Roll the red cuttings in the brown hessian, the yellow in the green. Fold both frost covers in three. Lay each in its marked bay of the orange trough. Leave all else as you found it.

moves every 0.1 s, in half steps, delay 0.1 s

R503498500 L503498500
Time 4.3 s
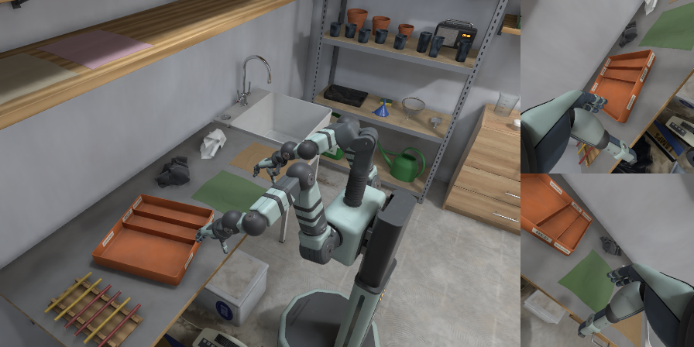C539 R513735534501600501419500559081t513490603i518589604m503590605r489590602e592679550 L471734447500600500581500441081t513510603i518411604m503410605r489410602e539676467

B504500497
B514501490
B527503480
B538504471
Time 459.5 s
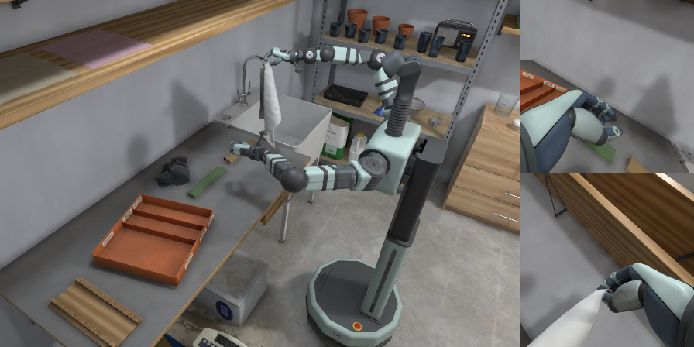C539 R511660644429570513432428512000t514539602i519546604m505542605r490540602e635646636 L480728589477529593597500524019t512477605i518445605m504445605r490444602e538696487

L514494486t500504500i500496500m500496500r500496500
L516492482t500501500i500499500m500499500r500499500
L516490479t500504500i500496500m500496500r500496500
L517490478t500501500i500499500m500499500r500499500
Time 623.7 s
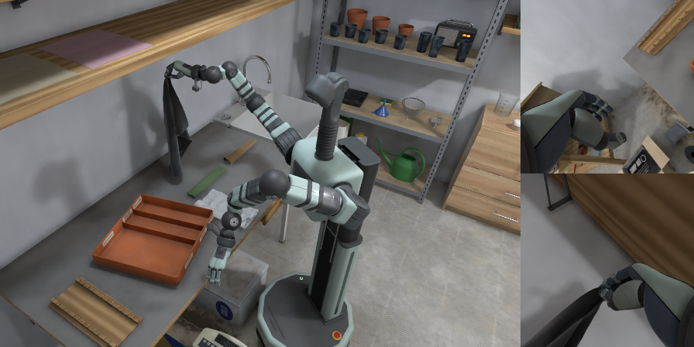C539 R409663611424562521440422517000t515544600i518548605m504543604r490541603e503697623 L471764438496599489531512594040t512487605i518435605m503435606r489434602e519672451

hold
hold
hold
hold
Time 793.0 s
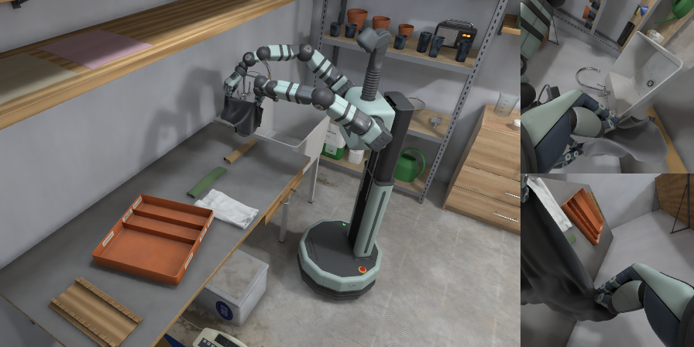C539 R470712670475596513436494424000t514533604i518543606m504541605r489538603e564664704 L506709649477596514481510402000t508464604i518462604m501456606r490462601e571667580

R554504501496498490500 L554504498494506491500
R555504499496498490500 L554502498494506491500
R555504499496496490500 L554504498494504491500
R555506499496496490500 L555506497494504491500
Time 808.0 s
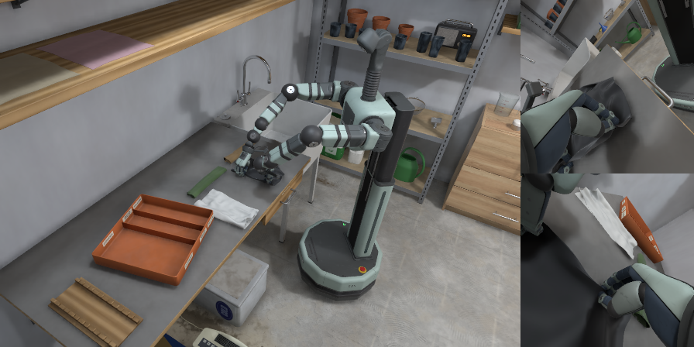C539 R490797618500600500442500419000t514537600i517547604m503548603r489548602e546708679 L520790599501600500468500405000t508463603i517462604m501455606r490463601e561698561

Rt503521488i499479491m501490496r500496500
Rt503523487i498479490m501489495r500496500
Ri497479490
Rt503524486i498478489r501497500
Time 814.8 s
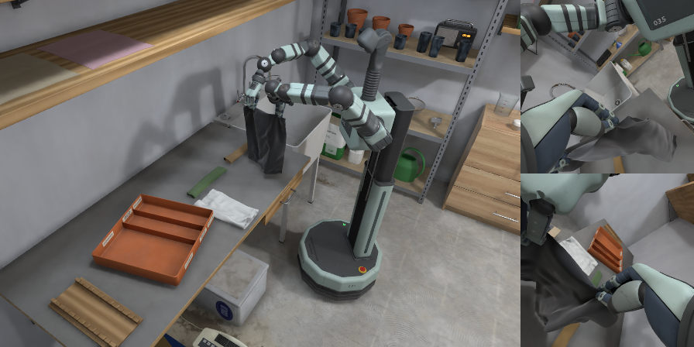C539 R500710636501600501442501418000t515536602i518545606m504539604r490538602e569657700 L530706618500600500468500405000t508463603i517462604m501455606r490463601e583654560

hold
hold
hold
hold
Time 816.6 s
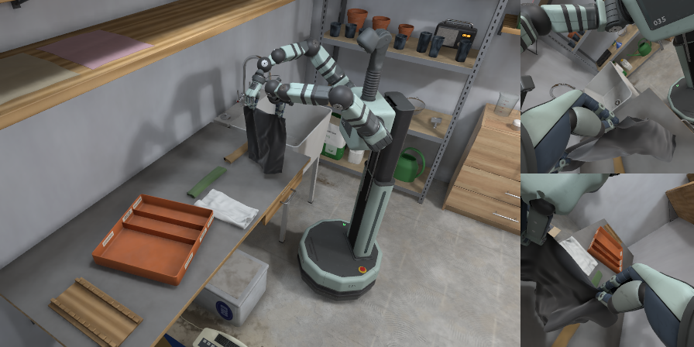C539 R500710636501600501442501418000t515536602i518545606m504539604r490538602e569657700 L530706618500600500468500405000t508463603i517462604m501455606r490463601e583654560

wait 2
R510500510 L510500510
R517500523 L517500523
R525498537 L523498536
R530498546 L529498544
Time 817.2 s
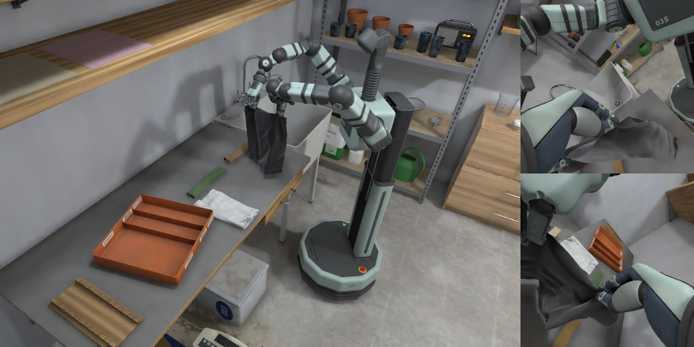C539 R501710639500600501442501418000t515536602i518545606m504539604r490538602e570656702 L532706621500600500468500405000t508463603i517462604m501455606r490463601e584654561

R532500553 L533500549
R532500553499500499500 L533500551
R533500551 L532500550
R533502551500500500500 L532500550
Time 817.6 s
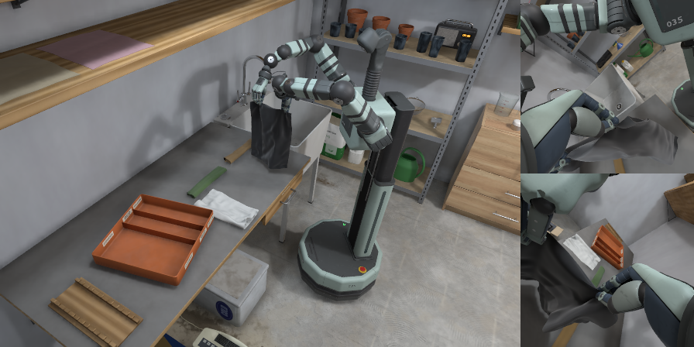C539 R508710650501600500442501418000t515536602i518545606m504539604r490538602e576656713 L539706632500600500468500405000t508463603i517462604m501455606r490463601e585652565

R533502551 L532502550
R535502550 L533504549
R535504550500500500500 L535504550
R533506549 L532506547
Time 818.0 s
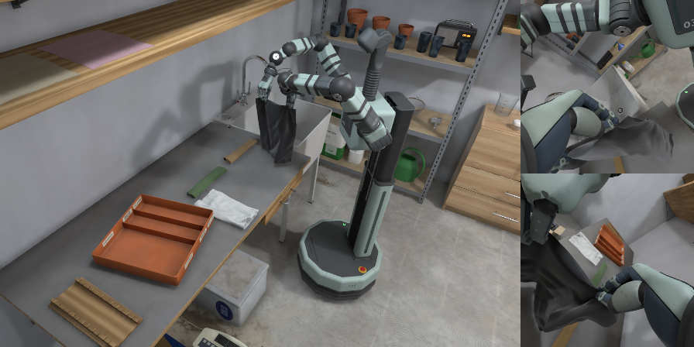C539 R515711661501600500442500418000t515536602i518545606m504539604r490538602e583658723 L545707643500600500468500405000t508463603i517462604m501455606r490463601e585650570

R528510540 L526508539
R519514529500500500500e511522528 L521512527503500500500
R508524511 L511524511
R501536496 L503538497
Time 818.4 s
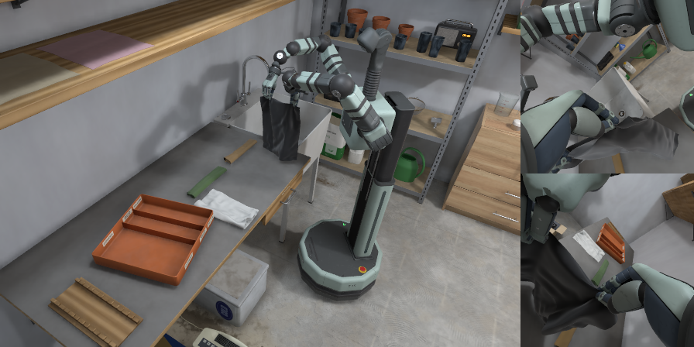C539 R520713670500600499442500419000t515536602i518545606m504539604r490538602e589662731 L550710652500600501468500405000t508463603i517462604m501455606r490463601e586650575

R496546487 L497548486
R495554483 L496554484e480518497
R493556482 L495556483
R492556480 L493554479
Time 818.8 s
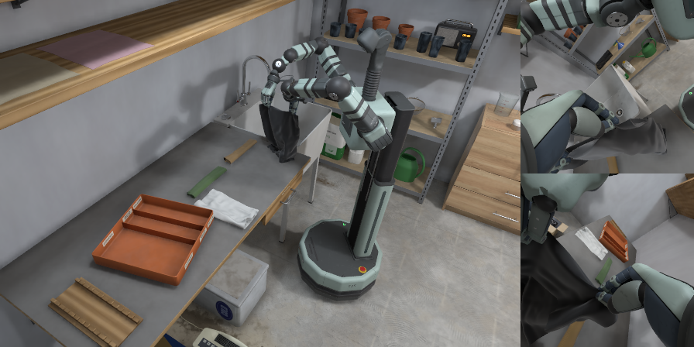C539 R518724667501600500442500418000t515536602i518545606m504539605r490538602e586665732 L548721650500600501468501405000t508463603i517462604m501455606r490463601e583652575

R489552474 L491552473
R486548469 L486550469
R482546464 L485548464
R481544463 L482544462
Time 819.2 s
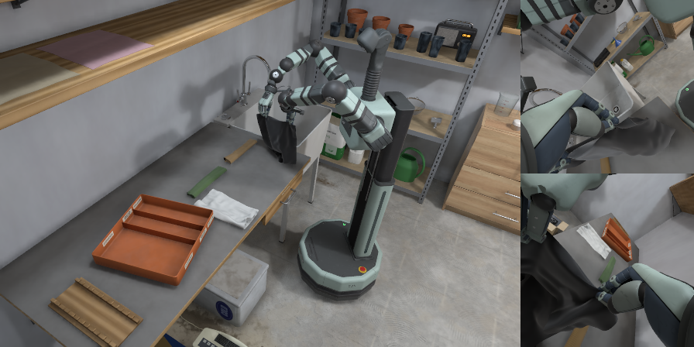C539 R515737661501600500442500418000t515536602i518545606m504539605r490538602e577668728 L545734643500600501468501405000t508463603i517462604m501455606r490463601e578657573

R482542462 L482542462
R481540460 L482540462
R479540461 L482540462
R479542461 L481542463
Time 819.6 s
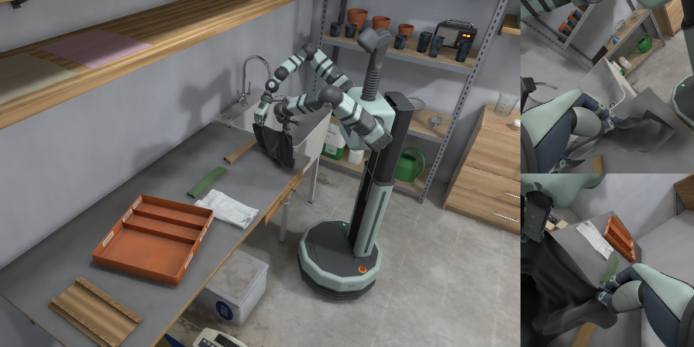C539 R510746654501600500442500418000t515536602i518545606m504539605r490538602e571670723 L540742636500600501468501405000t508463603i517462604m501455606r490463601e576660571

R482542462 L481544463
R482542462 L482544462
R482544464 L484542463
R482544464 L482542464
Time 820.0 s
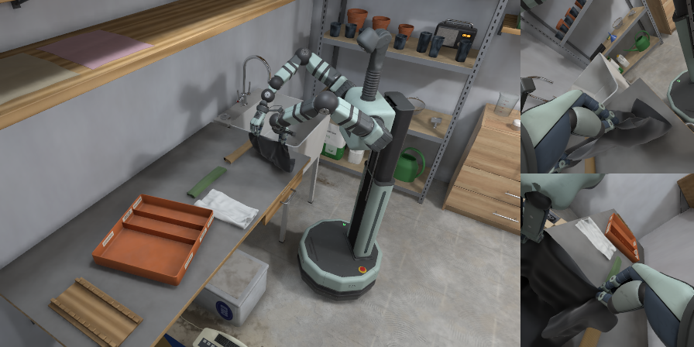C539 R506755646501600500442500418000t515536602i518545606m504539605r490538602e563674715 L536752628500600501468500405000t508463603i517462604m501455606r490463601e572665569

R481542463 L482544464
R482542462e468536461 L482544464
R482542462e471538464 L482542464
R481542463 L481542463
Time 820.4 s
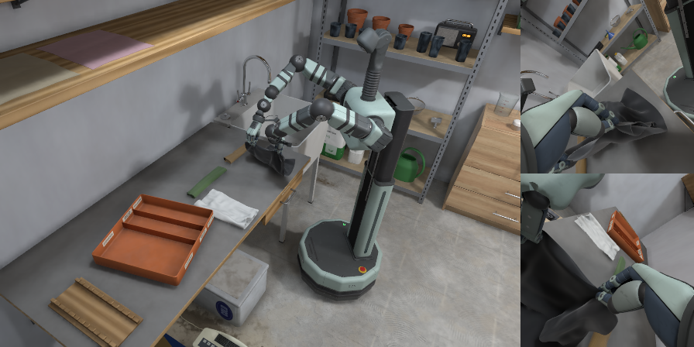C539 R501766637501600500442500418000t515536602i518545606m504539605r490538602e555682705 L530763619500600500468500405000t508463603i517462604m501455606r490463601e568673566

R481542463 L482542462
R481542463 L484542463
R481540460 L481542463
R481538460 L479540461
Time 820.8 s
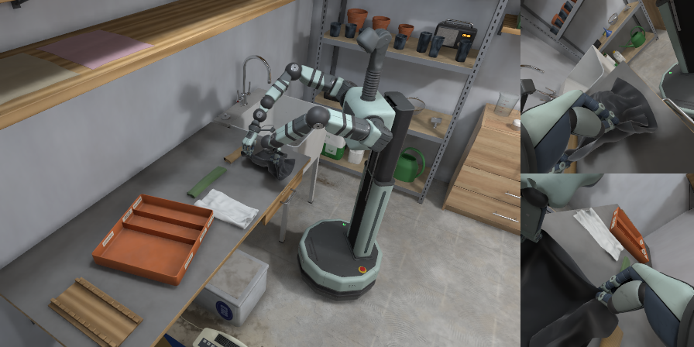C539 R496775630501600499442500418000t515536602i518545606m504539605r490538602e551687697 L526771612500600500468500405000t508463603i517462604m501455606r490463601e565679565

R479538461 L478538460
R478538460 L479538461
R479536459 L481538460
R479536459 L479536459
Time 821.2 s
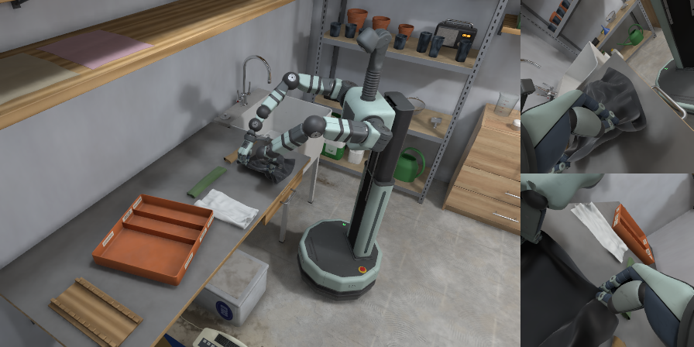C539 R491784621501600499442500418000t515536602i518545606m504539605r490538602e547696687 L521780603500600500468500405000t508463603i517462604m501455606r490463601e563688562

R479534461501502501500 L479534461
R479532464 L481532466
R485526470 L483526471
R490518479 L489520477
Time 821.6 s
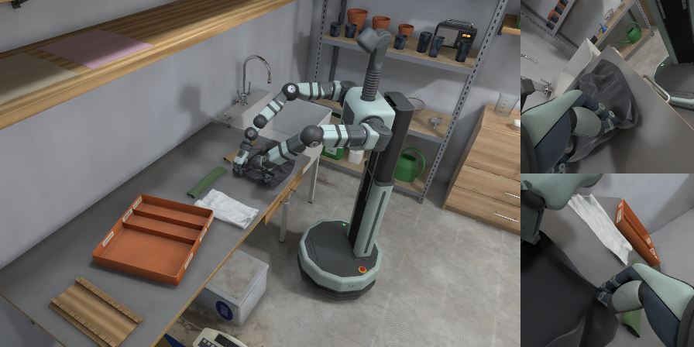C539 R486791612501600500442500419000t515536602i518545606m504539605r490538602e547705675 L516788595500600500468500405000t508463603i517462604m501455606r490463601e561697560

R496508490
L501500499
hold
hold
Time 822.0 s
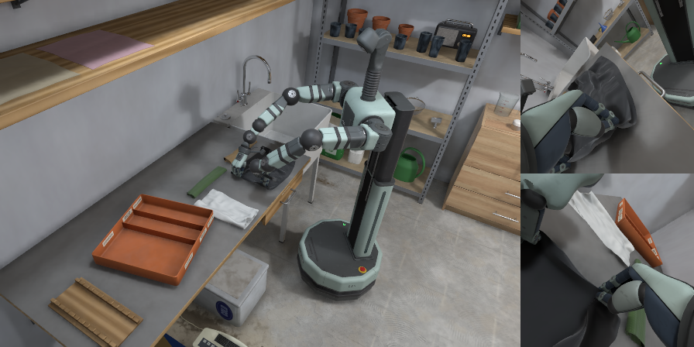C539 R485793610500600500442500419000t515536602i518545606m504539605r490538602e547709670 L515790593500600500468500405000t508463603i517462604m501455606r490463601e561701559

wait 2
Rt502527484i497475487m501492495r500501500
Rt500516493i498485493m500498497r500504501
Rt498501500i499499498m500505500r500507500
Rt498495502i500502499m501508501r500509501
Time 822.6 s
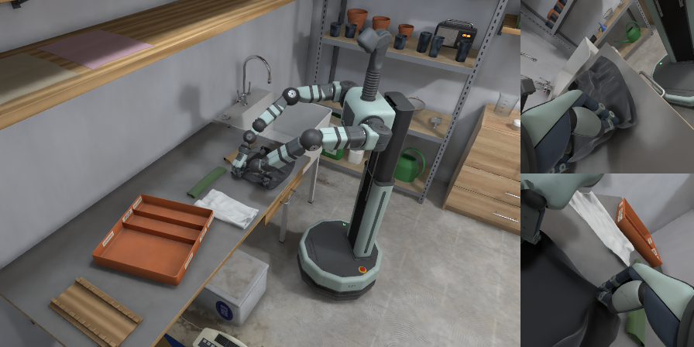C539 R485793610500600500442500419000t515537602i518546607m502539604r490539602e547709670 L515790593500600500468500405000t508463603i517462604m501455606r490463601e561701559

Rt498493503i500500498m501507501r500506500
Rt497492503i500498498m501506501
Rt498493501i500502499m500505500r500504500
Rt500497500i500502500m500503500r500503500
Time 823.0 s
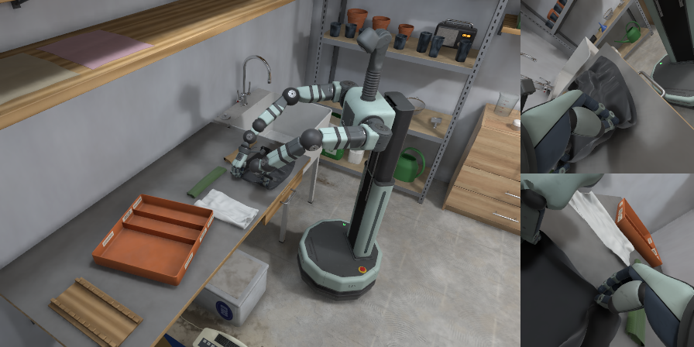C539 R485793610500600500442500419003t513532605i518547605m504548605r490547602e547709670 L515790593500600500468500405000t508463603i517462604m501455606r490463601e561701559

Ri500502501m500501500
hold
Rt500497499i500503500m500502500r500503500
Rt500497500i500503500
Rr500503500
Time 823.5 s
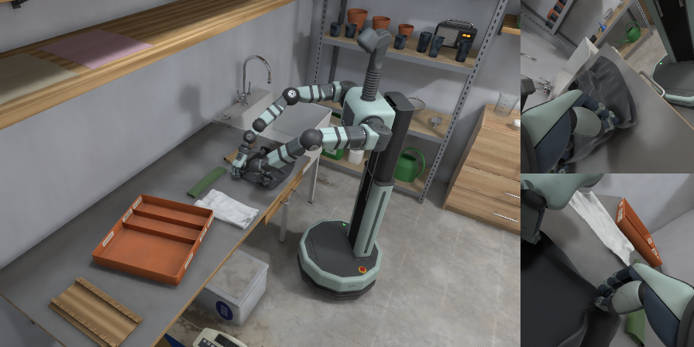C539 R485793610500600500442500419010t513528604i518551605m504551605r490551602e547709670 L515790593500600500468500405000t508463603i517462604m501455606r490463601e561701559

hold
Rt500497500i500503500m500504500r500504500
Rr500503500
R503496500m500503500
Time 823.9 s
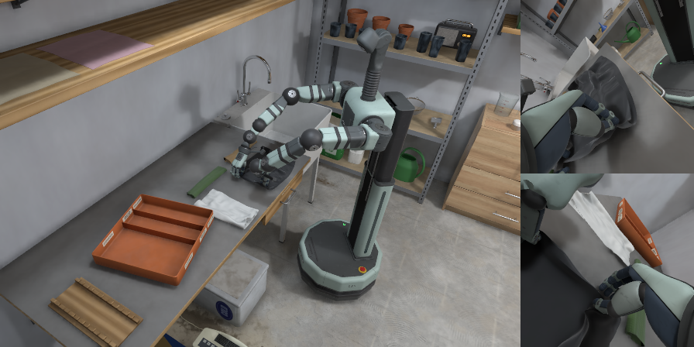C539 R485793610500600500442500419017t512525604i518554605m504555605r490555602e547709670 L515790593500600500468500405000t508463603i517462604m501455606r490463601e561701559

hold
Rt500497500i500503500m500502500r500503500
R503498503t500496500i500503500m500503500
Rt500497500i500503500
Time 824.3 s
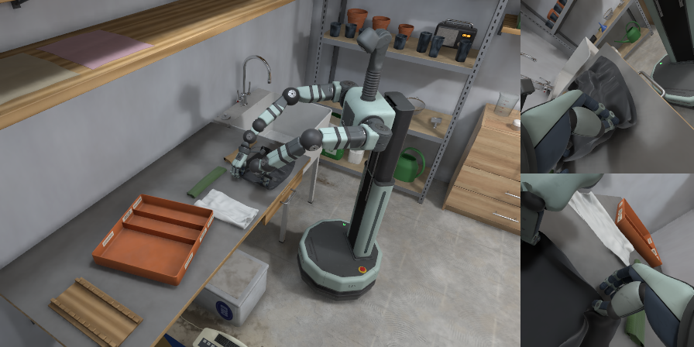C539 R485793610500600500442500419021t512523604i518556605m504557605r490557602e547709670 L515790593500600500468500405000t508463603i517462604m501455606r490463601e561701559

hold
R504496501t500497500i500503500m500502500r500502500
Rt500497500i500503500m500503500r500503500
R501488501t500497500
R497478503t500495500i500504500m500504500r500505500
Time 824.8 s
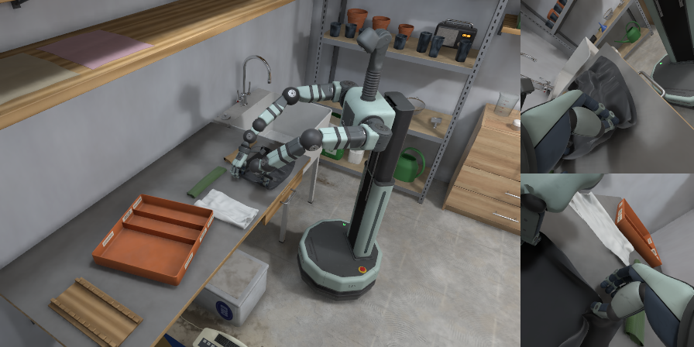C539 R485793610500600500442500419028t512519604i518560605m504560605r490560602e547709670 L515790593500600500468500405000t508463603i517462604m501455606r490463601e561701559

R491466503t500497500i500503500m500502500r500503500
R489460503t500494500i500505500m500505500r500505500
R484456504t500498500i500502500m500502500r500502500
R482456504t500495500i500504500m500505500r500504500
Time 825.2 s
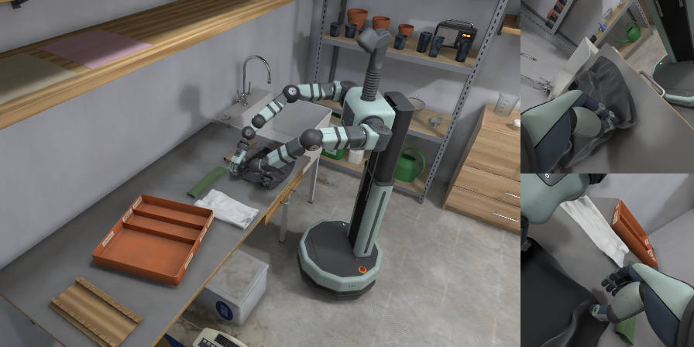C539 R483786610500600500442500419036t512515604i518564605m503564605r490564602e547705670 L515790593500600500468500405000t508463603i517462604m501455606r490463601e561701559

R477464505i500503500r500503500
R470474507
R469482508
R476488507
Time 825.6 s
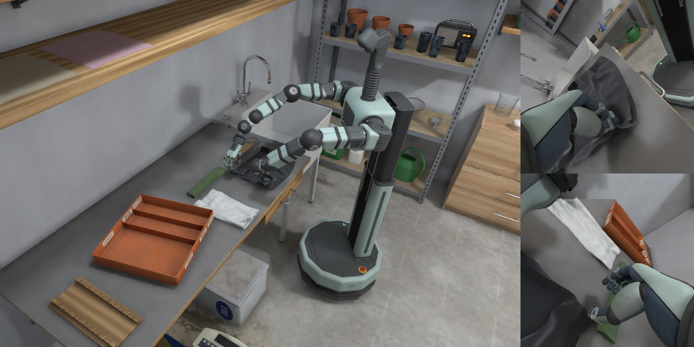C539 R477779611500600500442500419045t512511604i518568605m503568605r490568602e548705667 L515790593500600500468500405000t508463603i517462604m501455606r490463601e561701559

R487492504
hold
hold
hold
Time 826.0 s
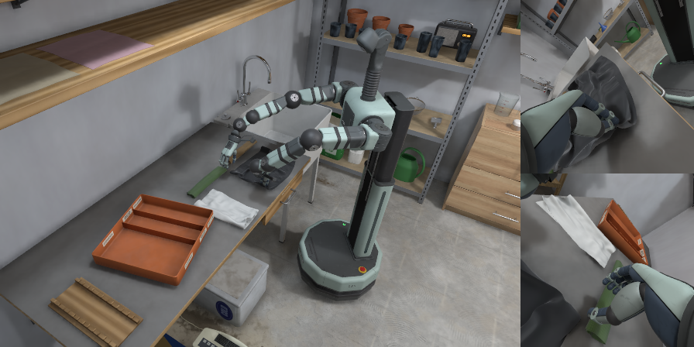C539 R473777612500600500442500419045t512510604i518568605m503569605r490569602e549709662 L515790593500600500468500405000t508463603i517462604m501455606r490463601e561701559

R504498504
hold
hold
hold
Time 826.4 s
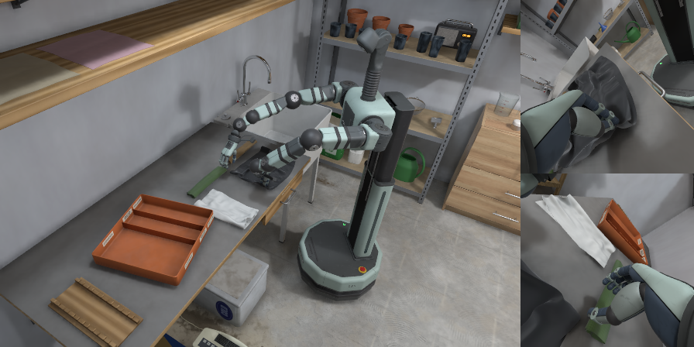C539 R473778612500600500442500419045t512510604i518568605m503569605r490569602e549710662 L515790593500600500468500405000t508463603i517462604m501455606r490463601e561701559

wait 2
R507500504 Lt508474486i498513493m503510495r500500499
R508502503500500503500 Lt506492497i500500499m503503498r499493500
R508502503501500504500 Lt505501501i500495501m502501499r499493501
R508502503503500506500 Lt505506501i500489501m502498499r500492501
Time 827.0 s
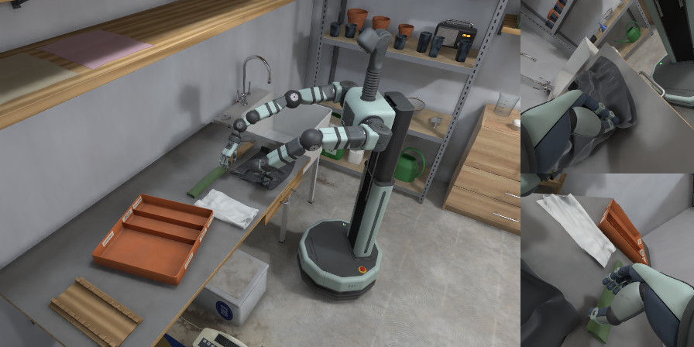C539 R473778612499600500442500419045t512510604i518568605m503569605r490569602e549709663 L515790593500600500468500405000t508463603i518462604m501454606r490460601e561701559

R508504503503502506500 Lt506505502i500492502m502502499r500495501
R508506503503502506500 Lt506508501i499490501m502498499r500494500
R510508504503502506500 Lt502504500i500496500m501499499r500498500
R511508503503502506500 L501496501t500505500i500496500m500495500r500496500
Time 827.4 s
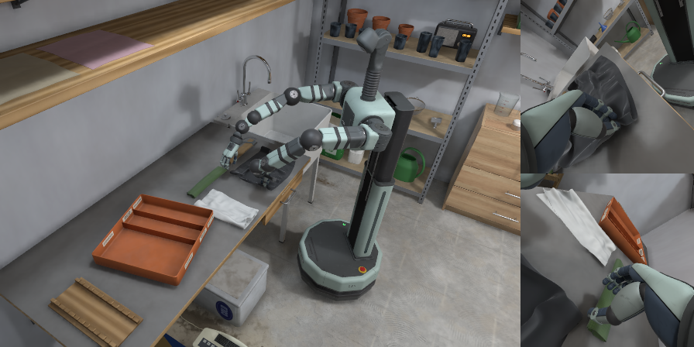C539 R473780612495600503441499419045t512510604i518568605m503569605r490569602e548707665 L515790593500600500468500405005t514469605i517451606m504453605r490452602e561701559

R508506503503502506500 Lt499500500i501500500m499498500r500499500
R508508503503502506500 L503494500501500501500t499503500i500497500m499495500r500495500
R510510504504502507500 L504494499t499501500i500499500m500498500r500498500
R510510504506502509500 L504488493504498507500t499505500i500496500m500495500r500495500
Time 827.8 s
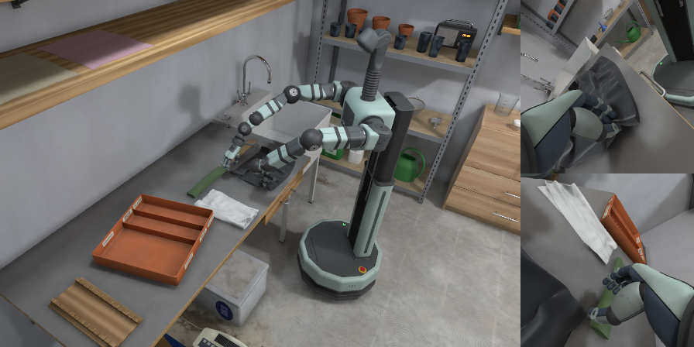C539 R475782613491599505440498420045t512510604i518568605m503569605r490569602e548705667 L515789592500600501468500405011t513472605i518449605m503449605r490449602e561701558

R510510502506502509500 L504478487507496513500t500501500i500499500m500499500r500499500
R510512502504502510500e499510504 L506470483511494517500t500504500i500496500m500497500r500496500
R510512502504502510500 L506470480512492519500t500501500i500499500m500499500r500499500
R510510504504502507500 L505472482511492517500t500504500i500496500m500496500r500496500
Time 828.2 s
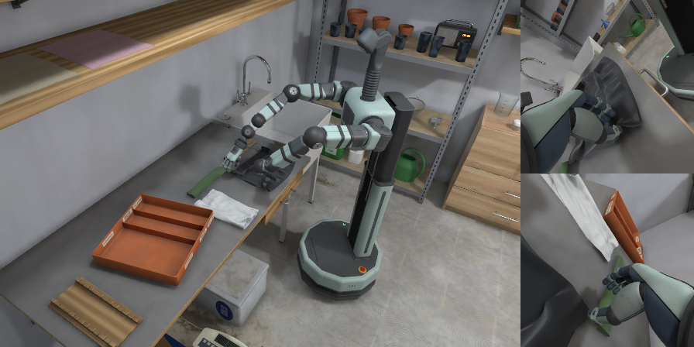C539 R476785613484598509439497421045t512510604i518568605m503569605r490569602e547704668 L515785590490599507471503404017t513475605i518445605m503446605r490445602e563695554

R506506503503502506500 L504478487508494514500t500507500i500494500m500493500r500493500
R503504503 L503488494506498509500t500510500i500491500m500491500r500490500
R504502501 Lt500511500i500489500m500489500r500489500
Lt500509500r500492500
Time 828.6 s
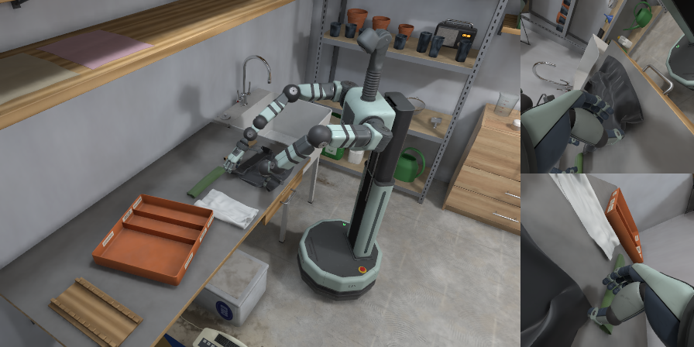C539 R476786613481598511438497421045t512510604i518568605m503569605r490569602e547704669 L515781587481597512474506404033t512483605i518438605m503438605r490437602e566690548

L503498503
hold
hold
R503496503
R503496503
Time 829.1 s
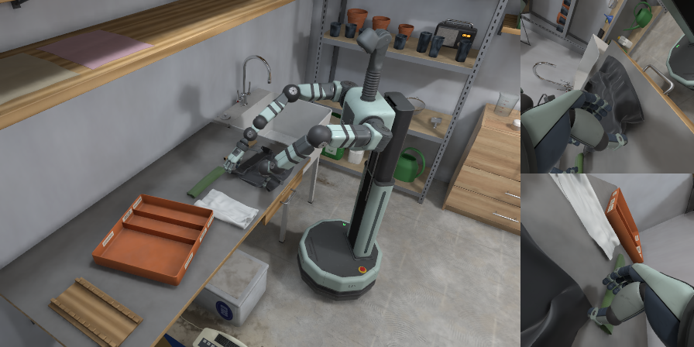C539 R476786613481598511438497421045t512510604i518568605m503569605r490569602e547704669 L515781587481597512474506404046t512490605i518432605m503432605r490431602e566690548

L503498503
hold
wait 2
R503500503
R504502504 L504504501
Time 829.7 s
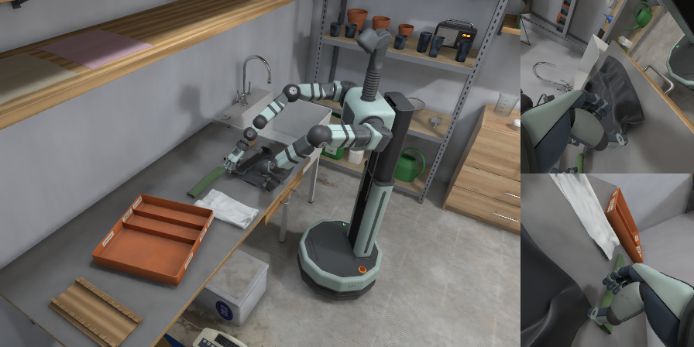C539 R476786613481598511438497421045t512510604i518568605m503569605r490569602e547704669 L515781588481597512474506404046t512490605i518432605m503432605r490431602e566690548

R504504504 L506508503
R503506503 L507510504
R503506503 L507508504
R503506503 L507508504
